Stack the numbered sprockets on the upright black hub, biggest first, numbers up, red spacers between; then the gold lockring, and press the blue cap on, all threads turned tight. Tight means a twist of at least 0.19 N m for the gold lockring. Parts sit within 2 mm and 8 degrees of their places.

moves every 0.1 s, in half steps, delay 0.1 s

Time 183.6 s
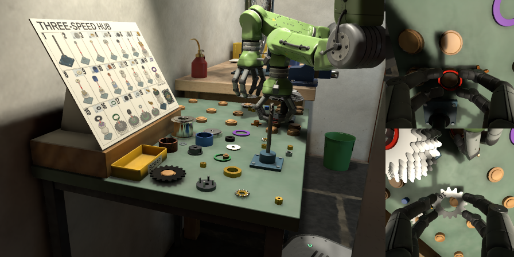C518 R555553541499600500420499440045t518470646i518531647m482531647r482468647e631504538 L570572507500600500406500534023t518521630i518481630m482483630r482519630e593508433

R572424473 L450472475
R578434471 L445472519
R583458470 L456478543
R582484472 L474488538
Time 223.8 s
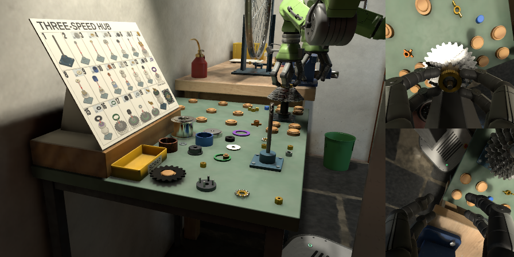C518 R616544559500600500401500487056t519464647i518536647m482536646r482464646e678498518 L584548529500600500564500577030t519523630i518477631m482477631r482523631e584498453

L501500498500388500500
L500500500500388500500
L500500500498386499500
L500500500498386499500
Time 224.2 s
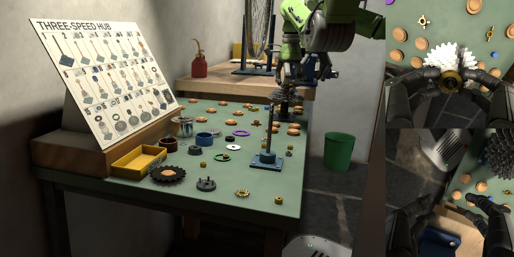C518 R616544559500600500401500487056t519464647i518536647m482536646r482464646e678498518 L584548529500600501489499599030t519523630i518477631m482477631r482523631e584502454

L500498500500386500500
L500500500500386500500
L500500500498386499500
L501500498498386499500
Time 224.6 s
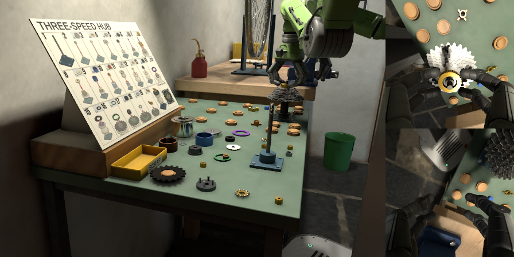C518 R616544559500600500401500487056t519464647i518536647m482536646r482464646e678498518 L584548529500600501419500559030t519523630i518477631m482477631r482523631e584505455

L500498500500386500500
L500500500500386500500
L500500500500386500500
L499500497498386499500
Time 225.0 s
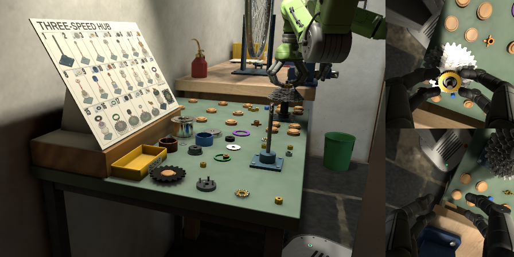C518 R616544559500600500401500487056t519464647i518536647m482536646r482464646e678498518 L584548530500600500402500482030t519523630i518477631m482477631r482523631e584508456

L499500497498386499500e501504503
L500500500500388500500e500496500
L500500500500388500500
L500500500500386500500
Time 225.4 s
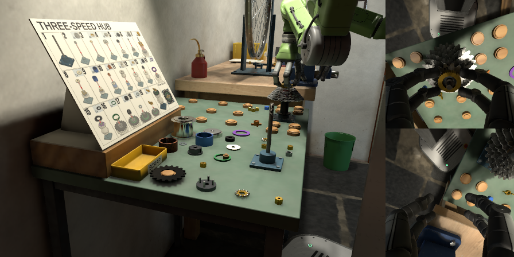C518 R616544559500600500401500487056t519464647i518536647m482536646r482464646e678498518 L584548529500600500446500416030t519523630i518477631m482477631r482523631e584510456

L500500500500386500500
L501500498500386500500
L501500498500386500500
L500500500500386500500
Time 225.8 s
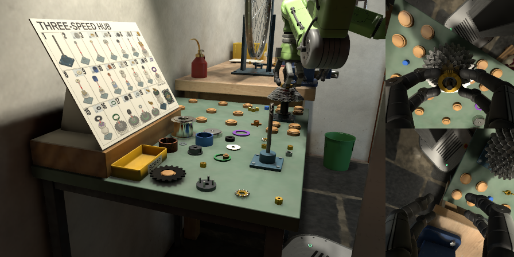C518 R616544559500600500401500487056t519464647i518536647m482536646r482464646e678498518 L584548529500600500525500403030t519523630i518477631m482477631r482523631e584512457

L500500500500386500500
L498498499500410500500
L498498499500454500500
hold
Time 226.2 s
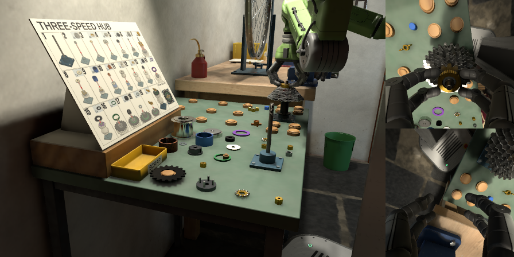C518 R616544559500600500401500487056t519464647i518536647m482536646r482464646e678498518 L584548529500600500585500447030t519523630i518477631m482477631r482523631e584514458

hold
L501500498500506500500t500497500i500503499m500504499r500497499
L501500498500516500500t500494500i500506499m500506499r500494499
L500500500500552500500r500495500
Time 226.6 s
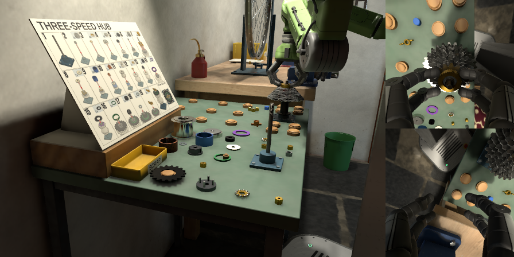C518 R616544559500600500401500487056t519464647i518536647m482536646r482464646e678498518 L584548529500600500587500452030t519523630i518477631m482477631r482523631e584514458

L500500500500590500500i500505500m500505500r500495500
L500500500500610500500t500502500i500501500m500501500r500499500
L500502500500614500500t500499498i500506497m500506497r500495497
L501502498500614500500t500495496i500510494m500510494r500490494
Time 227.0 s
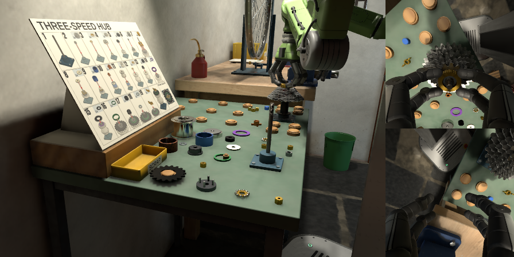C518 R616544559500600500401500487056t519464647i518536647m482536646r482464646e678498518 L584548529500600500550500413023t519519631i518480631m482481631r482519631e584512457

L501500498500616500500t500493496i500512493m500512493r500487493
L501500498500616500500m500512494
L501500498500614500500
L501500498500614500500
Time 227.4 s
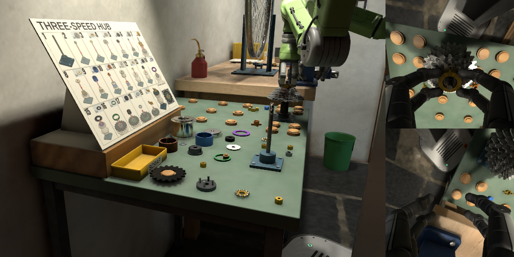C518 R616544559500600500401500487056t519464647i518536647m482536646r482464646e678498518 L584548530500600500470500405023t519520630i518481630m482481630r482519630e584510457

L501500498500614500500
L501500498500616500500
L501500498500616500500
L501500498500614500500
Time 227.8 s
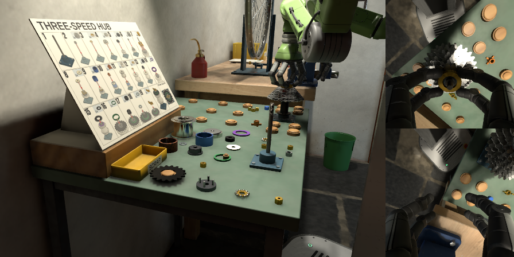C518 R616544559500600500401500487056t519464647i518536647m482536646r482464646e678498518 L584548530500600500410500457023t519520630i518481630m482481630r482519630e584507456

L501500498500614500500
L499500497500614500500
L499500497500614500500
L499500497500614500500
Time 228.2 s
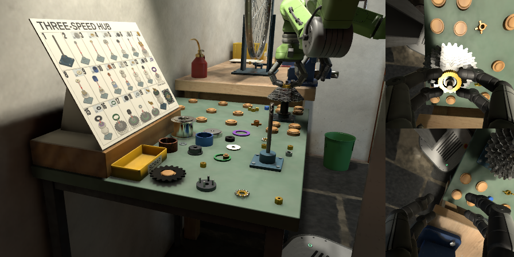C518 R616544559500600500401500487056t519464647i518536647m482536646r482464646e678498518 L584549530500600500407500537023t519520630i518481630m482481630r482519630e584504455

L499500497500614500500
L499500497501614498500
L499500497501614498500
L498500499500614500500
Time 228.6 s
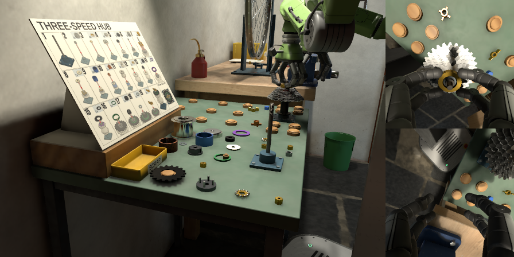C518 R616544559500600500401500487056t519464647i518536647m482536646r482464646e678498518 L584549529500600500464500593023t519520630i518481630m482482630r482519630e584501454

L500500500502616501500
L500500500502616501500
L500500500500616500500
L500500500500614500500
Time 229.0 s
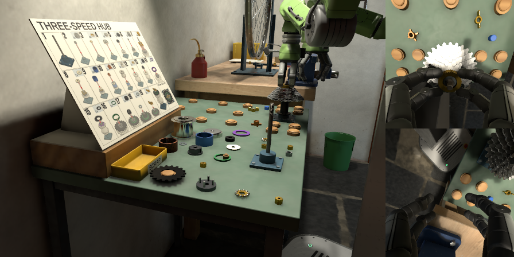C518 R616544559500600500401500487056t519464647i518536647m482536646r482464646e678498518 L584549529500600500544500590023t519520630i518481630m482482630r482519630e584498453

L500500500500614500500
L500500500500614500500
L500500500500614500500
L500500500500614500500
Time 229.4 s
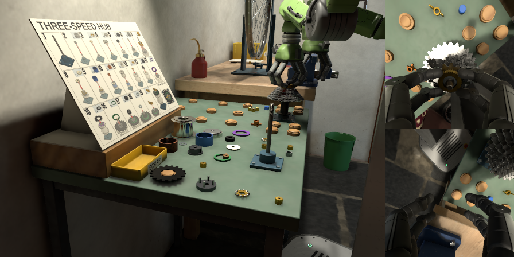C518 R616544559500600500401500487056t519464647i518536647m482536646r482464646e678498518 L584549529500600500596500529023t519520630i518481630m482482630r482519630e584494453

L500500500500608500500
L500500500500570500500
L501500498500528500500
hold
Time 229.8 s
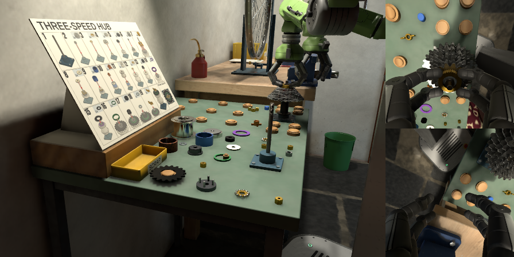C518 R616544559500600500401500487056t519464647i518536647m482536646r482464646e678498518 L584549529500600500592500460023t519520630i518481630m482482630r482519630e584491453

Lt500496499i500509496m500508496r500491495
Lt500497499i500507497m500507497r500492496
L501500498500496500500t500499500i500503499m500502499r500497499
L500500500500492500500t500501500i500499500m500499500r500501500
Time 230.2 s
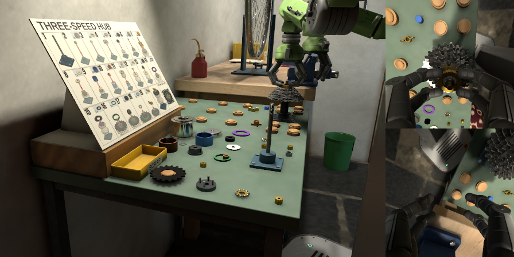C518 R616544559500600500401500487056t519464647i518536647m482536646r482464646e678498518 L584549529500600500591500458023t519520630i518481630m482481630r482519630e584491453

L500500500500490500500t500502500
L500500500500482500500t500503500i500498500m500498500r500503500
L500500500500448500500i500497500m500497500r500503500
L500498500500410500500
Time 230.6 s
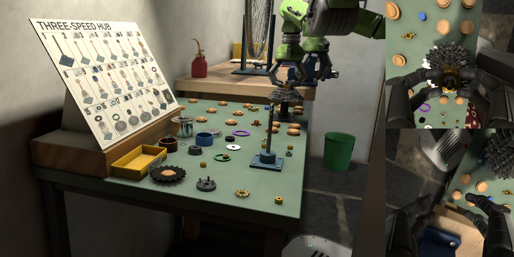C518 R616544559500600500401500487056t519464647i518536647m482536646r482464646e678498518 L584549529500600500595500469027t519522630i518479630m482480631r482521630e584491453

L502498501500392500500
L500500500500388500500m500499500r500501500
L500500500500386500500t500500501m500499500
L500500500500384500500
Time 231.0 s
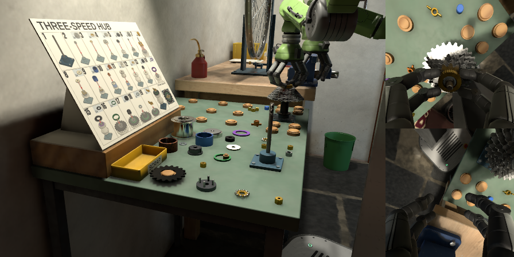C518 R616544559500600500401500487056t519464647i518536647m482536646r482464646e678498518 L584549529500600500590500544029t519523630i518477631m482478631r482522631e584495453

L500500500500386500500
L500500500500388500500
L500500500500388500500
L501500498500386500500
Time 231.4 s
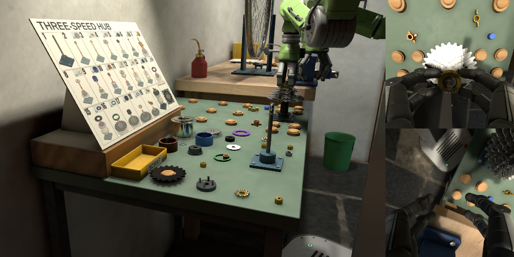C518 R616544559500600500401500487056t519464647i518536647m482536646r482464646e678498518 L584549529500600500529500596029t519523631i518477631m482477631r482523631e584499454

L500498500500386500500
L500500500498386499500
L498500499498386499500
L500500500500386500500
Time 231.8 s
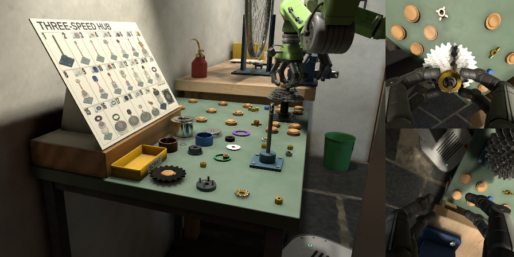C518 R616544559500600500401500487056t519464647i518536647m482536646r482464646e678498518 L584549529500600500450500586029t519523631i518477631m482477631r482523631e584502454

L500500500500386500500
L501500498500386500500
L498500499498386499500
L500500500498386499500
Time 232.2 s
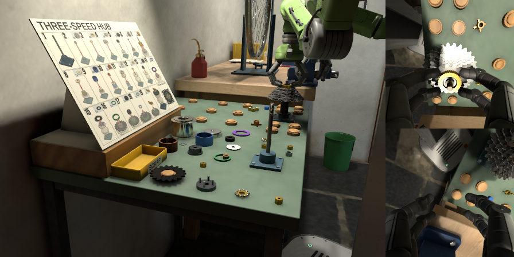C518 R616544559500600500401500487056t519464647i518536647m482536646r482464646e678498518 L584549529500600500402500522029t519523631i518477631m482477631r482523631e584506455

L500500500500386500500
L500500500500386500500
L500500500500386500500
L500500500500386500500
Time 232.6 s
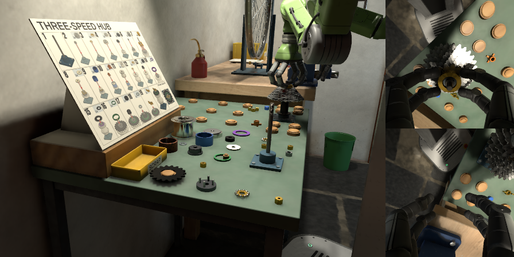C518 R616544559500600500401500487056t519464647i518536647m482536646r482464646e678498518 L584549529500600500418500443029t519523631i518477631m482477631r482523631e584509456

L500500500500388500500
L500498500500386500500
L501498498498386499500
L501500498498386499500
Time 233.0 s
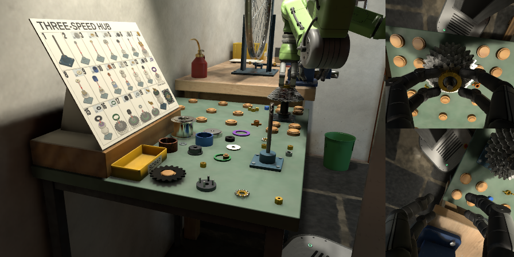C518 R616544559500600500401500487056t519464647i518536647m482536646r482464646e678498518 L584549530500600500485500401029t519523631i518477631m482477631r482523631e584512457

L498500499500386500500
L498500499502388501500
L500500500500386500500
L500500500500394500500
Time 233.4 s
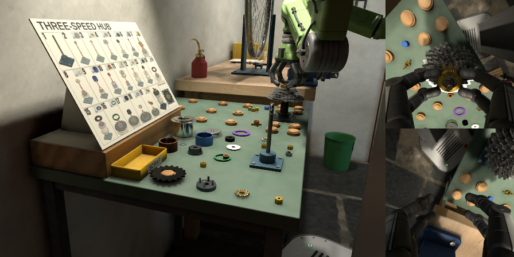C518 R616544559500600500401500487056t519464647i518536647m482536646r482464646e678498518 L584549529500600500562500421029t519523631i518477631m482477631r482523631e584514458

L498500499500432500500
L501500498500474500500
hold
hold
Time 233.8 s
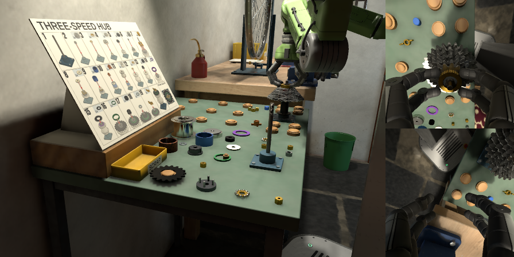C518 R616544559500600500401500487056t519464647i518536647m482536646r482464646e678498518 L584549530500600500588500452029t519523631i518477631m482477631r482523631e584514458

L499500497500504500500t500497500i500503500m500503500r500497500
L498500499500514500500t500495500i500505500m500505500r500495500
L500500500500552500500m500505500
L500500500500590500500t500497500i500505500m500505500r500495500
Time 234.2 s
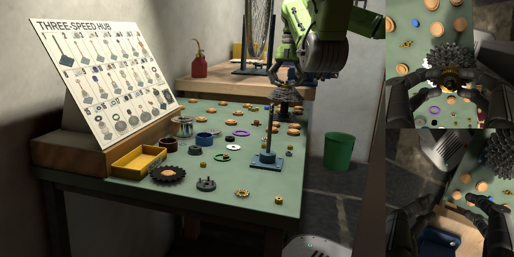C518 R616544559500600500401500487056t519464647i518536647m482536646r482464646e678498518 L584549529500600500584500445023t519519631i518480631m482480631r482520631e584514458

L500500500500610500500t500503500i500501500m500502500r500501500
L499500497500614500500t500500499i500504498m500504498r500495498
L499500497500616500500t500496497i500508495m500509495r500490495
L501500498500614500500t500492496i500513493m500512493r500487493
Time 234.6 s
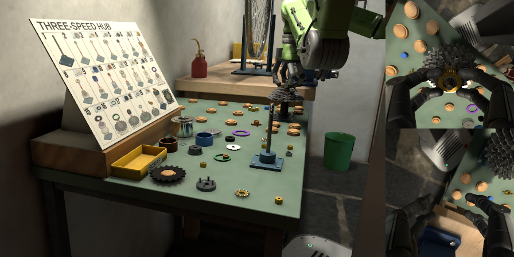C518 R616544559500600500401500487056t519464647i518536647m482536646r482464646e678498518 L584549529500600500521500402023t519520631i518481631m482482631r482518631e584512457

L501500498500614500500r500488494
L501498498500614500500
L501498498500614500500
L501498498500616500500
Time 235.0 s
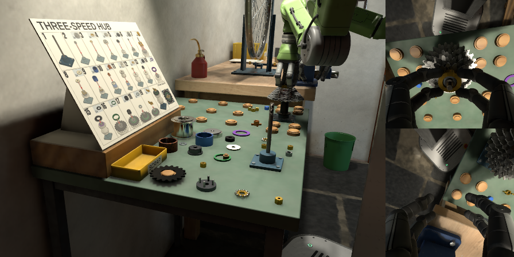C518 R616544559500600500401500487056t519464647i518536647m482536646r482464646e678498518 L584549530500600500443500418021t519519630i518481631m482482630r482518630e584510457

L501498498500614500500
L499498497500614500500
L499500497500616500500
L499500497500616500500
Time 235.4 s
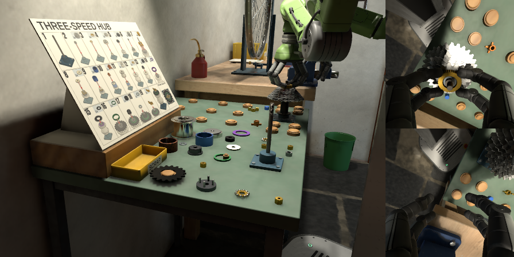C518 R616544559500600500401500487056t519464647i518536647m482536646r482464646e678498518 L584549530500600500401500486021t519518630i518481631m482482630r482518630e584507456

L499498497500614500500
L499498497500614500500
L499498497501614498500
L498500499501614498500
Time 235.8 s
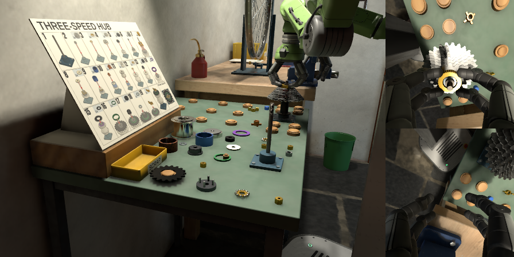C518 R616544559500600500401500487056t519464647i518536647m482536646r482464646e678498518 L584549530500600500423500564021t519518630i518481631m482482630r482518630e584504455

L498500499500614500500
L498498499502616501500
L498498499500616500500
L498498499500614500500
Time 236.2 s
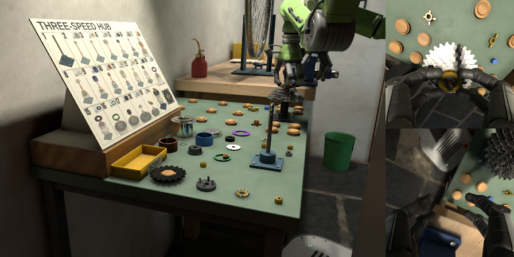C518 R616544559500600500401500487056t519464647i518536647m482536646r482464646e678498518 L584549529500600500495500600021t519518630i518481631m482482630r482518630e584501454

L498498499500614500500
L498498499500614500500
L498498499500614500500
L498500499500614500500
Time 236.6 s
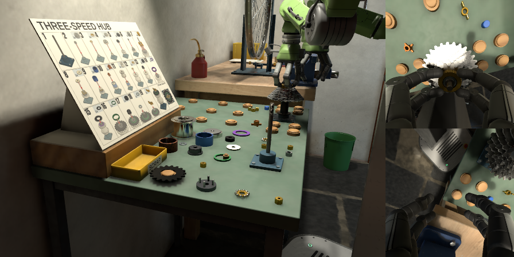C518 R616544559500600500401500487056t519464647i518536647m482536646r482464646e678498518 L584549529500600500569500572021t519518630i518481631m482482630r482518630e584497454

L500500500501616498500
L500498500501616498500
L500498500500614500500
L500500500500606500500
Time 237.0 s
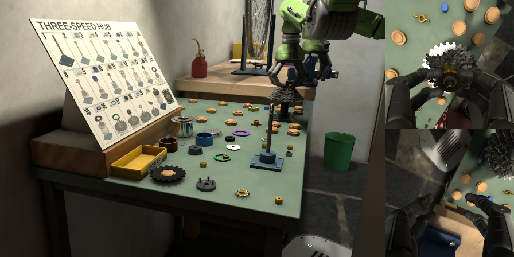C518 R616544559500600500401500487056t519464647i518536647m482536646r482464646e678498518 L584549529500600500600500498021t519518630i518481631m482482630r482518630e584494453

L500498500500568500500
L500498500500528500500
Lt499496497i500511494m500510495r500490495
Lt499497498i500510495m500508496r500492496
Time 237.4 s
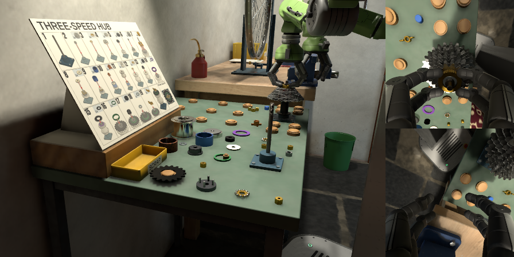C518 R616544559500600500401500487056t519464647i518536647m482536646r482464646e678498518 L584549529500600500591500458021t519518630i518481631m482482630r482518630e584492453

Lt499496498m500509496r500491496
Lt500495497i500511494m500510495r500490495
Lt500494496i500512493m500511494r500488494
Lt500495497i500511494m500510495r500489495
Li500510495m500509496r500491496
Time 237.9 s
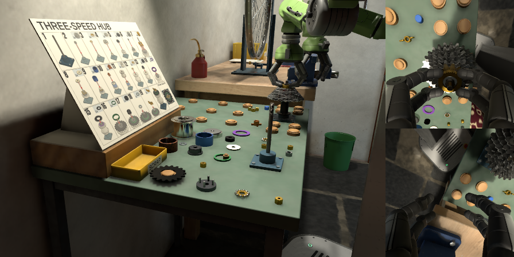C518 R616544559500600500401500487056t519464647i518536647m482536646r482464646e678498518 L584549529500600500591500458022t519519630i518481631m482482630r482519630e584492453

Lt500496498i500509495m500508496
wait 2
L502498501500496500500t500498499i500505498m500504498r500495498
L502498501500492500500t499500500i500501500m500501500r500499500
L500498500500490500500t500501500i500499500m500499500r500501500
L500498500500484500500t500502500i500498500m500498500r500502500
L500498500500452500500t500503500i500497500m500497500r500503500
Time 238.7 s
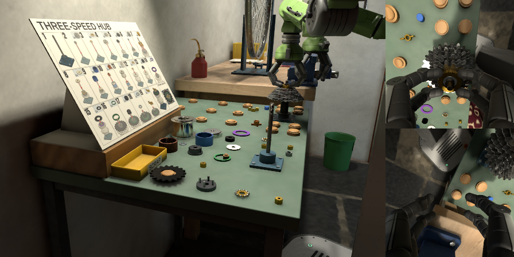C518 R616544559500600500401500487056t519464647i518536647m482536646r482464646e678498518 L584549529500600500593500462023t518520631i518481631m482482631r482519631e584492453

L500498500500416500500t500503500i500496500m500497500r500504500
L501500498500398500500i500497500
L500500500500394500500m500498500
L501500498500392500500
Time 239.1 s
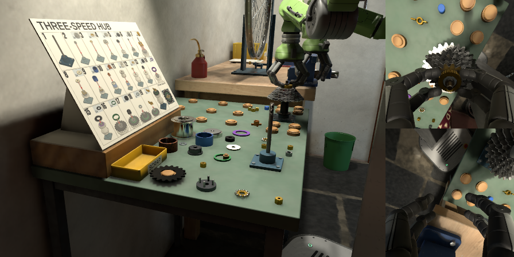C518 R616544559500600500401500487056t519464647i518536647m482536646r482464646e678498518 L584548530500600500599500512029t519523631i518478631m482479631r482522631e584494453

L500500500500392500500
L501500498500394500500
L500500500500394500500m500499500
L500500500499394502500
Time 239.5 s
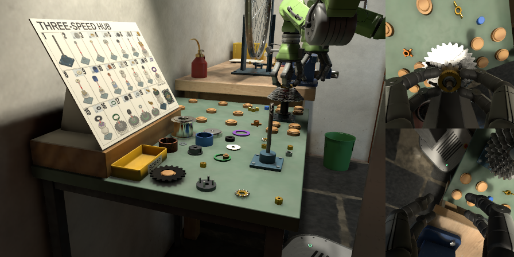C518 R616544559500600500401500487056t519464647i518536647m482536646r482464646e678498518 L584549529500600500563499578030t519523631i518477631m482478631r482523631e584498453

L500500500498400499500
L500498500500436500500
L500498500500474500500
L501500498
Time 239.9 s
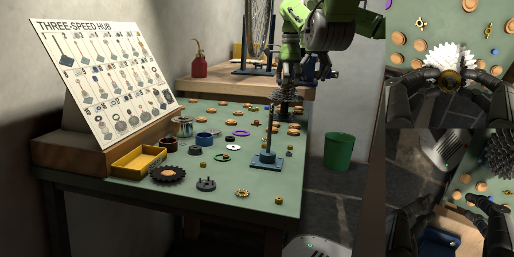C518 R616544559500600500401500487056t519464647i518536647m482536646r482464646e678498518 L584548530500600500503500600030t519523631i518477631m482477631r482523631e584501454

hold
Lt500497500i500503500m500503500r500497500
L498500499500504500500t500495500i500505500m500505500r500495500
L498500499500510500500t500495500i500505500m500505500r500495500
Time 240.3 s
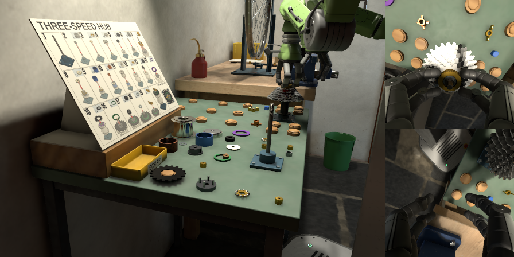C518 R616544559500600500401500487056t519464647i518536647m482536646r482464646e678498518 L584548529500600500501500600028t519522631i518478631m482478631r482522631e584501454

L500500500500520500500i500505500m500505500r500495500
L500500500500530500500t500502500i500501499m500501499r500499499
L501500498500540500500t500499498i500506497m500506497r500494497
L501500498500546500500t500496497i500510494m500511494r500490494
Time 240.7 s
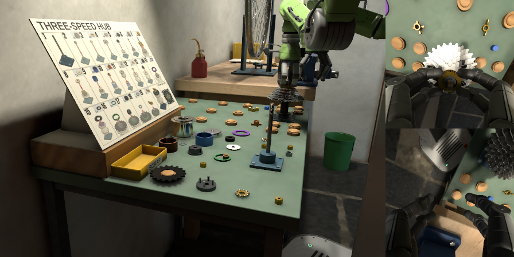C518 R616544559500600500401500487056t519464647i518536647m482536646r482464646e678498518 L584549529500600500517500598023t519520631i518481631m482481631r482520631e584500454

L500500500500550500500i500509496m500509496r500491496
L500498500500552500500t500496498
L500498500500552500500i500509496
L500498500500550500500
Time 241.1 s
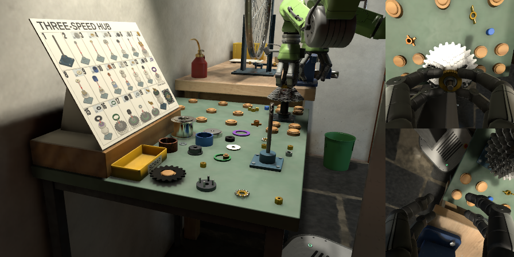C518 R616544559500600500401500487056t519464647i518536647m482536646r482464646e678498518 L584549529500600500551500586022t519520630i518481631m482482630r482519630e584499454

L500498500500550500500
L502498501500548500500
L502498501500538500500
L502498501500524500500i500510495r500491496
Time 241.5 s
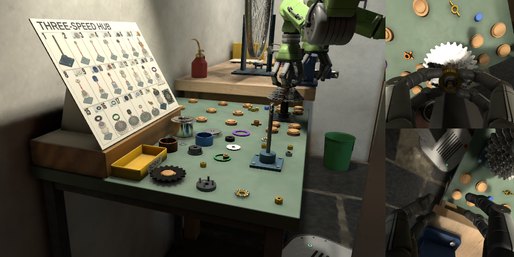C518 R616544559500600500401500487056t519464647i518536647m482536646r482464646e678498518 L584549529500600500578500563022t519519630i518481631m482482630r482519630e584497453

L502498501500518500500t500495498i500511495m500510495r500489495
L502498501500516500500t500494497i500512494m500511494r500488494
L502498501500516500500i500513493m500512494
L502500501500518500500
